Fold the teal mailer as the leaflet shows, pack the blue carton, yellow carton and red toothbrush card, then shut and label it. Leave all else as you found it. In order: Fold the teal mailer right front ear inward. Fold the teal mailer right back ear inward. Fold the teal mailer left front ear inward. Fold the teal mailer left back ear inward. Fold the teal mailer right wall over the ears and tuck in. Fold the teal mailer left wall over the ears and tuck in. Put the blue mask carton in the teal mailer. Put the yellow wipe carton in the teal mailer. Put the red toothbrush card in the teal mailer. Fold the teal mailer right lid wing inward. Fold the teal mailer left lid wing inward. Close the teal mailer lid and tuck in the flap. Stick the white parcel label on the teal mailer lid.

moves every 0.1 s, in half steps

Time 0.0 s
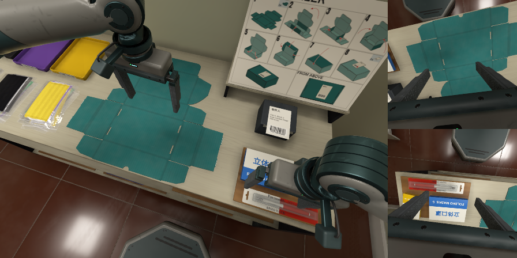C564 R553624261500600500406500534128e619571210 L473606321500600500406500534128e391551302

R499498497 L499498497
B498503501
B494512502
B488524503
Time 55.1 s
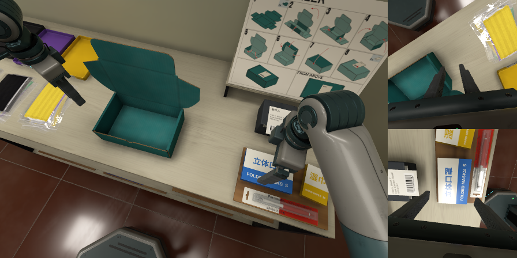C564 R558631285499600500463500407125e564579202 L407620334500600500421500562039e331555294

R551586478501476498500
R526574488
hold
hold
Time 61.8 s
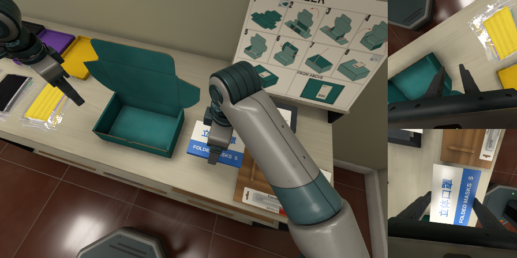C564 R519628298500600500472500404109e551578223 L407620333500600500421500562039e331555293

R356494549e421488590
R358498549
R358498549
R357498551
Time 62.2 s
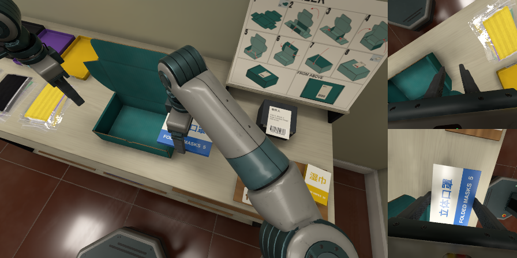C564 R493627307500600500472500404109e539576237 L406620333500600500421500562039e331555293

R357498551
R357500551502498501500e391496581
R358500549e387492575
R360500550e382492569
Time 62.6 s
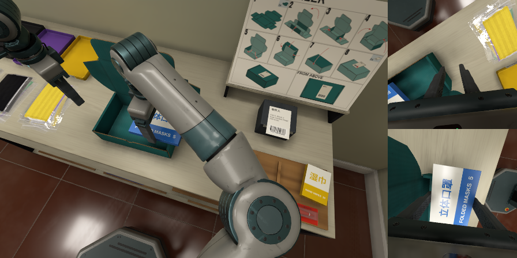C564 R471628315500600500473500404109e523575249 L406620334500600500421500562039e331555293

R367498547e383496563
R402498534e408498547
hold
hold
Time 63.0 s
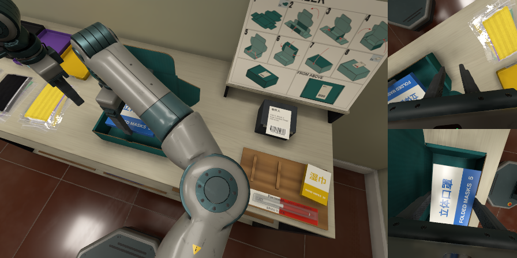C564 R454628322500600500473500404109e508574257 L406620334500600500421500562039e331555293

hold
R499498497
L501498498
hold
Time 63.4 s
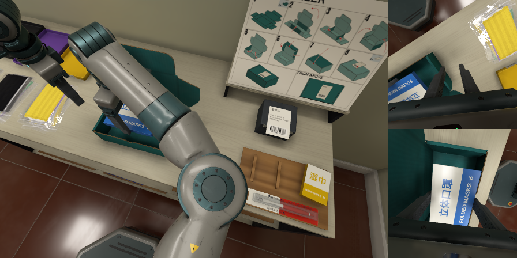C564 R453628322500600500473500404109e507574257 L406620333500600500421500562039e331555293

hold
R503498497
R503500497
hold
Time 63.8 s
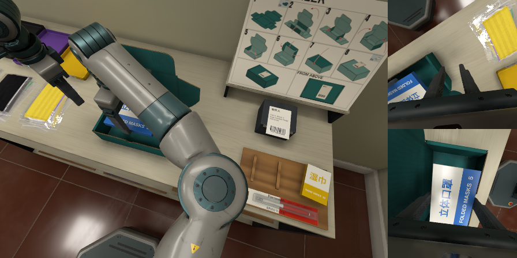C564 R453628322500600500473500404109e507574257 L406620334500600500421500562039e331555293

hold
hold
R503524503
R505554508
R505584508
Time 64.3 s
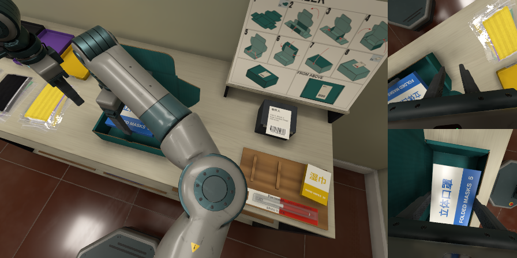C564 R454631322500600500473500404109e508576257 L406620334500600500421500562039e331555293

R504598506
R502604501e502556505
R501598498e503556503
R501576498e501546503
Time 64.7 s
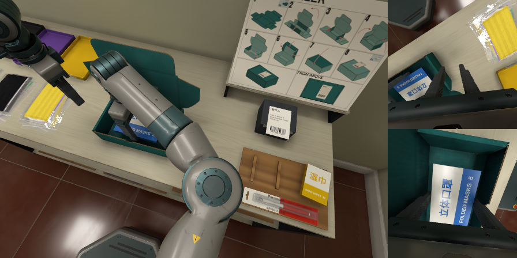C564 R454647324500600500473500404109e509585258 L406620334500600500421500562039e331556293

R501552496e502534501
R501528496
R501514496500498500509
hold
